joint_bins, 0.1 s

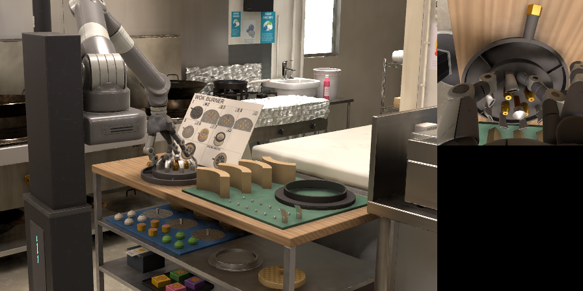R joints -78 56 -43 110 51 44 -28, 442 343 63, 4 1 -100, 98 20 4, 24, tips 0 -25 176, 30 110 168, 0 23 178, -30 110 168. Torso joints 889. Camera -743 -1751 632, 56 80 -21, 82 -57 1

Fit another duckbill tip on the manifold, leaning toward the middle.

128 128 128 128 128 128 128 43 128 128 128 128 128 127 128 128 128 128 131 125 128
